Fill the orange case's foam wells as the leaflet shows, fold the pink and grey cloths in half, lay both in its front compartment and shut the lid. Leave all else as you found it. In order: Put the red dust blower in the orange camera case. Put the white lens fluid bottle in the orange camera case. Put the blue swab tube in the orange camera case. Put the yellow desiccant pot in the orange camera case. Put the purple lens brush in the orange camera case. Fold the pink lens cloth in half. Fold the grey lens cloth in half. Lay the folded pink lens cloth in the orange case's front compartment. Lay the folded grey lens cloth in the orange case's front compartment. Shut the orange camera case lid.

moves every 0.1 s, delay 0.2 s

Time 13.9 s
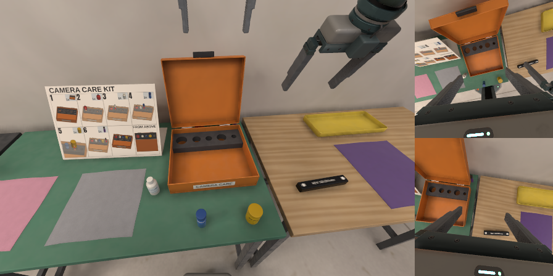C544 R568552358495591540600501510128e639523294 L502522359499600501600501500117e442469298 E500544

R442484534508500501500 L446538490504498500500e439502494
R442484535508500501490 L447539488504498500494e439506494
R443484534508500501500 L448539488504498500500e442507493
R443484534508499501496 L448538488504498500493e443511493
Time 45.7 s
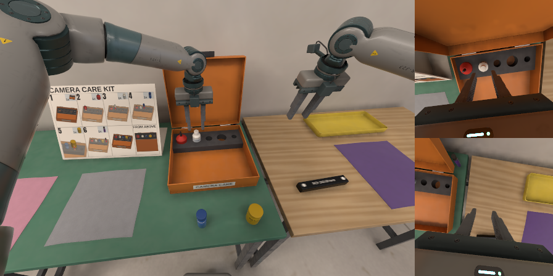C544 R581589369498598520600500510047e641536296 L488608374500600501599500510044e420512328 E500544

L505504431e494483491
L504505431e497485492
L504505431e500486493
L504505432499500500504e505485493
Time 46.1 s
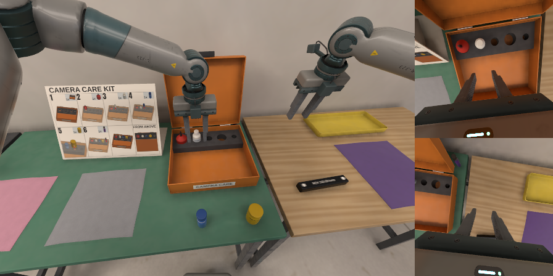C544 R581589370498598520600500510047e641536296 L490608352500600501600500510047e417504324 E500544

L505506431e509485494
L505506431e514486495
L505506431e518485495
L505505432499500499504e523485495
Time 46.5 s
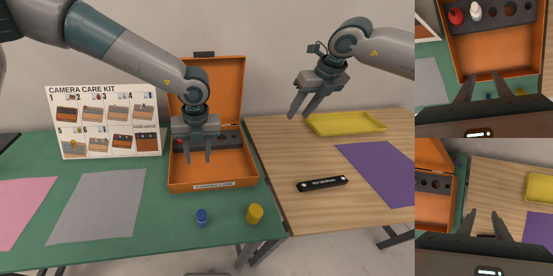C544 R581589370498598520600500510047e641536297 L492610328500600501599500510051e420498321 E500544

L505505433e528486495
L504504439e529489496
L503503450499500500500e526493497
L502502466e518496499
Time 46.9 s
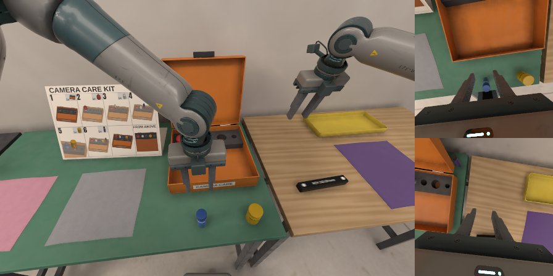C544 R581589370498598520600500510047e641536297 L494612305500600501599500510055e430492319 E500544

hold
hold
L499500498
hold
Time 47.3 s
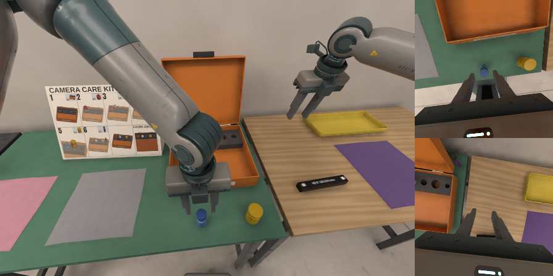C544 R581589370498598520600500510047e641536297 L495612295500600501599500510055e435490318 E500544

hold
L500510499
L500521499
L499532499
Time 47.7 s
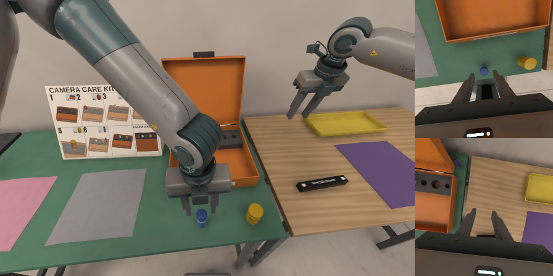C544 R581589370498598520600500510047e641536297 L495613294500600500599500510055e435491318 E500544

L499536500e518526516
L499534499
L499527499
L499516499
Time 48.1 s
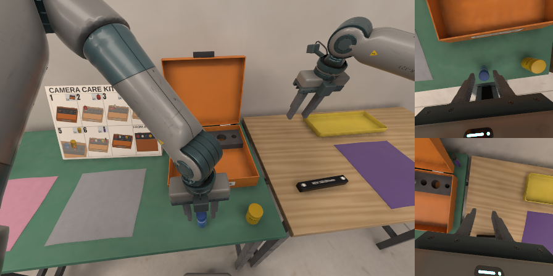C544 R581589370498598520600500510047e641536297 L495625294500600500599500510055e441499324 E500544

L499507499
hold
L499500499500500500467
hold
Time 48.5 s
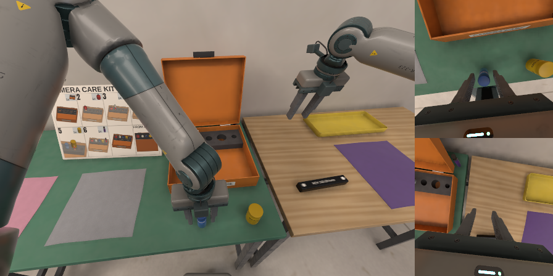C544 R581589370498598520600500510047e641536297 L495629294500600500599500510055e443503326 E500544

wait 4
L499499499500500500504
L499497499
L499486499
L499472499
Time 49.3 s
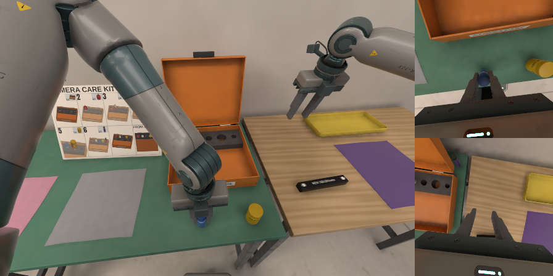C544 R581589370498598520600500510047e641536297 L495629295500600500599500510029e442503326 E500544

L499454499e480464479
L500444501e473460474
L501442512
L501449526
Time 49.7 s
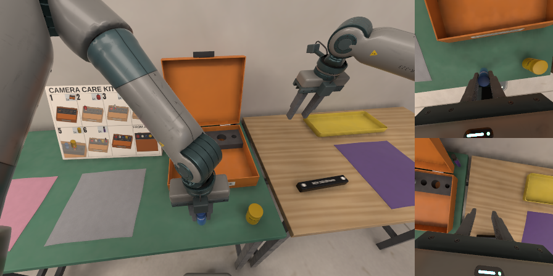C544 R581589370498598520600500510047e641536297 L495619295500600500599500510029e437492319 E500544

L502465543
L502481556e475511505
L503493563e484518511
L503497565e490520512
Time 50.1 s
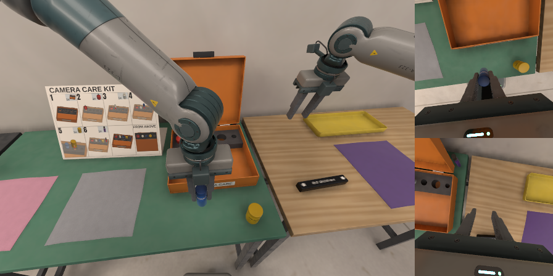C544 R581589370498598520600500510047e641536297 L496602305500600500599500510029e425489316 E500544

L503498565e494522513
L503498565e498522513
L503499566e502522514
L503499566e506522514
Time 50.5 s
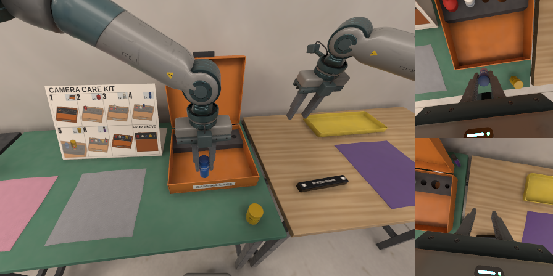C544 R581589370498598520600500510047e641536297 L497601327500600499599500510029e422496320 E500544

L503499566e510523515
L503499566e513523514
L503499566
L503500565
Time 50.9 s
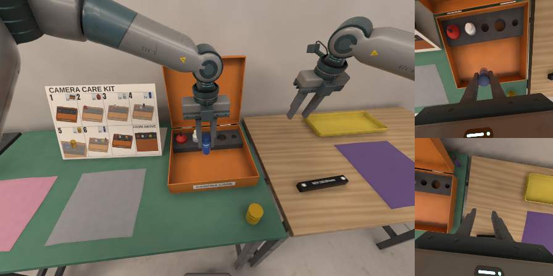C544 R581589370498598520600500510047e641536296 L499601351500600498599500510029e424504325 E500544

L503504564
L503512559
L502527544e523532513
L501539526
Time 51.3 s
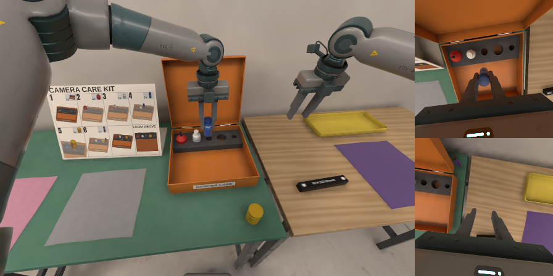C544 R581589370498598520600500510047e641536296 L500601373500600498599500510029e431514330 E500544

L500541510
L499535502
L499521499
hold
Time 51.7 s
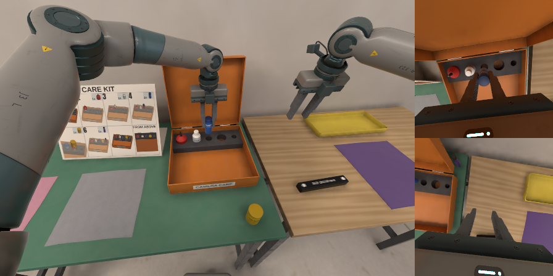C544 R581589369498598520600500510047e641536296 L501614382500600499599500510029e435523333 E500544

hold
hold
hold
hold
hold
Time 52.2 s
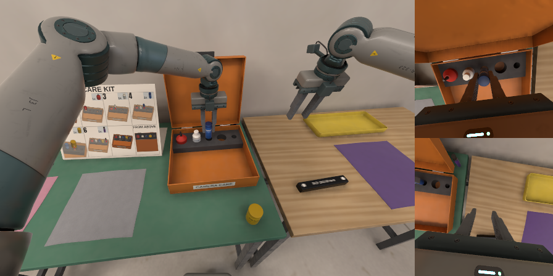C544 R581589369498598520600500510047e641536296 L501618383500600500599500510029e435524334 E500544

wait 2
L499506499
L500512500
L500518500
L500519500
L500519499
L500517498
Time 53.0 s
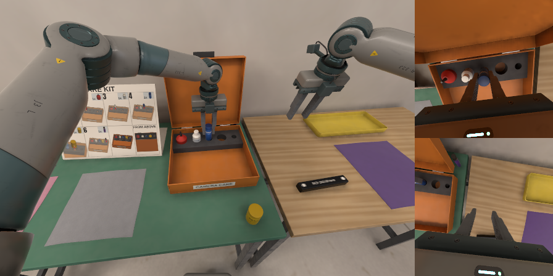C544 R581589369498598520600500510047e641536296 L501622383500600499599500510029e436528334 E500544

L499511498
L499505499
hold
hold
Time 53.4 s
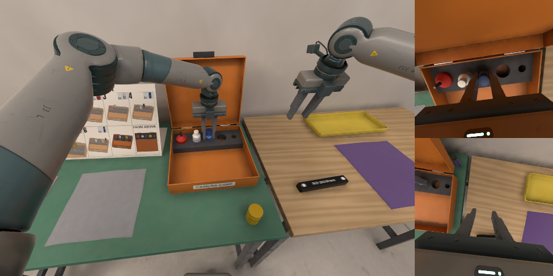C544 R581589369498598520600500510047e641536296 L501628383500600500599500510029e436531335 E500544

hold
L499500499501500500510
L499500499501500500506
hold
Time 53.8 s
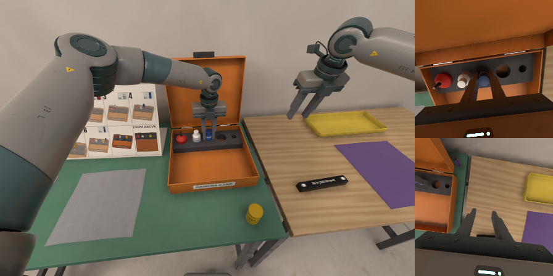C544 R581589370498598520600500510047e641536296 L501628383500600500599500510033e437531335 E500544

hold
hold
hold
L499497499
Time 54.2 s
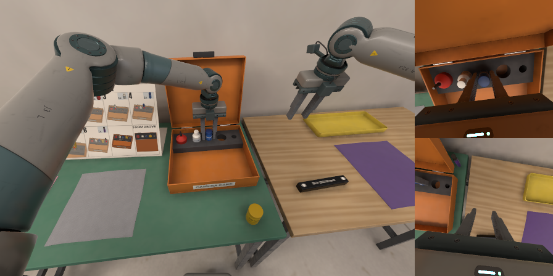C544 R581589369498598520600500510047e641536296 L501628383500600500599500510035e436531335 E500544

L499486499
L499473499e501486497
L500456498e500476494
L501447494500500500503e501472493
L507451481e499471491
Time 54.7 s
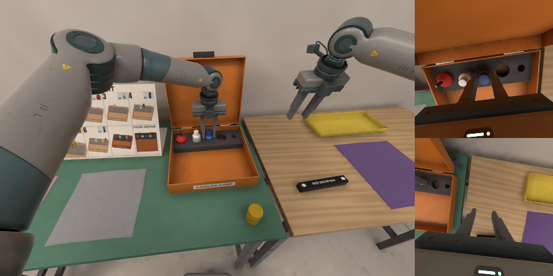C544 R581589369498598520600500510047e641536296 L501623383500600501599500510035e436526334 E500544

L512464465499500500504e499472491
L518481452e501477492
L521493445499500500505e504481493
L523502441e508485494
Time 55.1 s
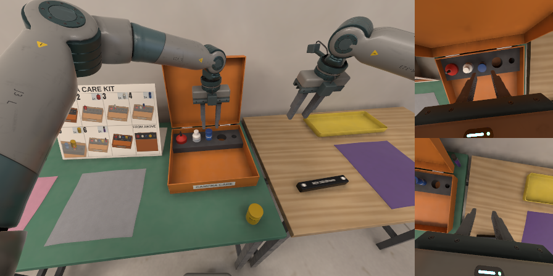C544 R581589369498598520600500510047e641536296 L504608375500600500599500510042e435514330 E500544

L523504441500500500504e512486494
L523505440e515487495
L522504441499500500504e517487494
L522504440499500499500
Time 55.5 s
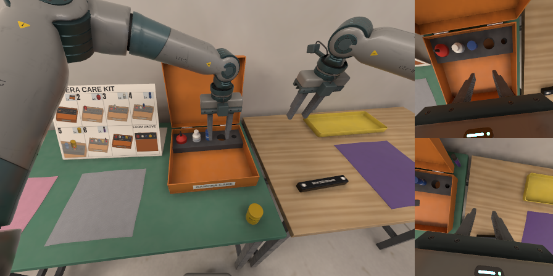C544 R581589370498598520600500510047e641536296 L512608356500600501599500510051e438508328 E500544

L523504440499500499504
L523505440
L523504441499500500504e531490492
L523504441e534489490
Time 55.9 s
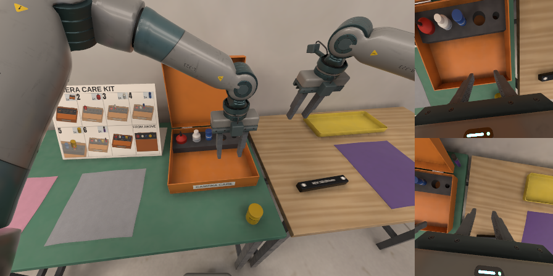C544 R581589370498598520600500510047e641536297 L520610335500600501599500510059e446503325 E500544

L522504441499500500504e536489489
L522505441
L521504444
L517503453
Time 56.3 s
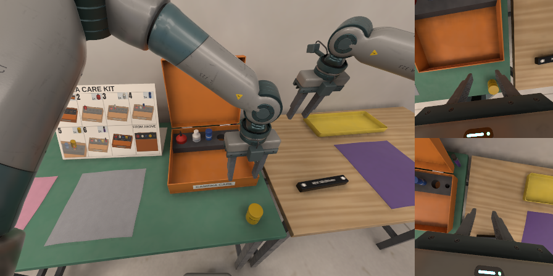C544 R581589370498598520600500510047e641536297 L529612315500600500599500511067e459498321 E500544

L513502465
L507501479
L503500490500500500503
hold
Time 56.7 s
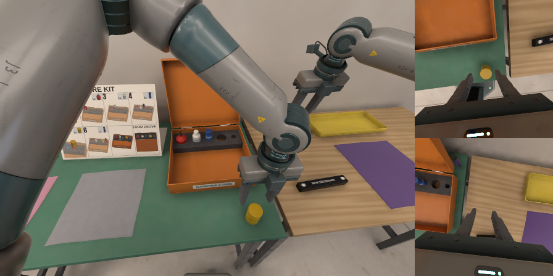C544 R581589370498598520600500510047e641536297 L535613300500600500599500510067e468497318 E500544

hold
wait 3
L499510499
L499521500e509512504
L499532500e514517505
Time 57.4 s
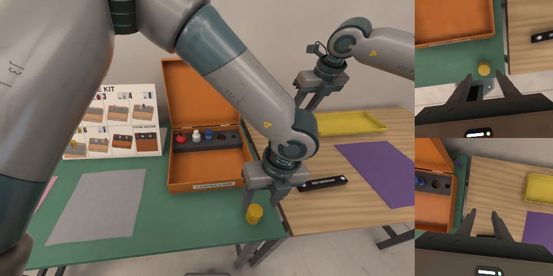C544 R581589370498598520600500510047e641536297 L535613298500600500599500511070e469497317 E500544

L500536500
L499533500e510527511
L499527500e503530515
L499516500e498524513
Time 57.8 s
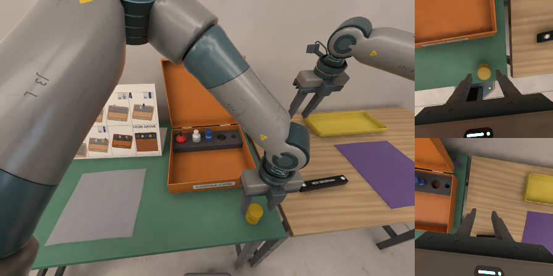C544 R581589370498598520600500510047e641536297 L535624299499600500599501511070e474503319 E500544

hold
hold
L499499499500500499465
hold
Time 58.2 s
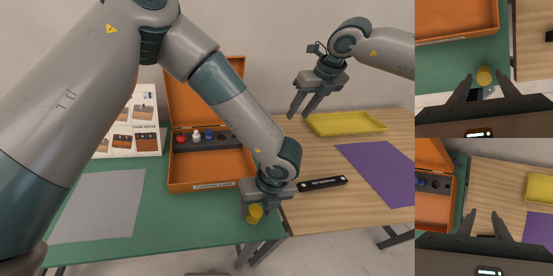C544 R581589370498598520600500510047e641536297 L535630299500600500599500511070e474509322 E500544

hold
L499500499
hold
hold
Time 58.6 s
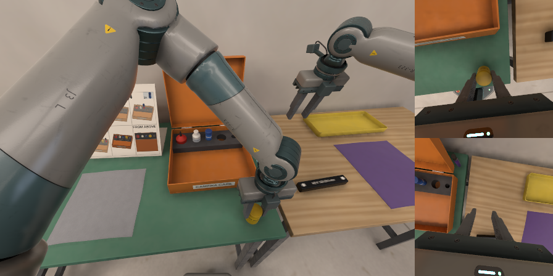C544 R581589370498598520600500510047e641536297 L535630299500600500599500511042e473509322 E500544

L499486499
L499472499
L499453499
L498444500e479472492
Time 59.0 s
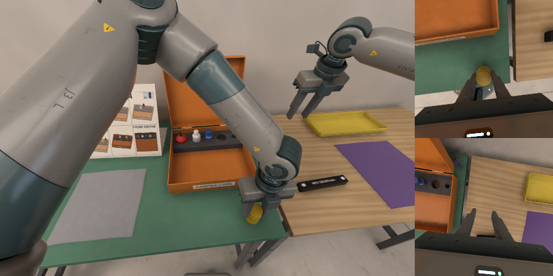C544 R581589370498598520600500510047e641536297 L535626299500600500599500511042e471507322 E500544

L496441511
L493448525
L489464541
L486481554e469507510
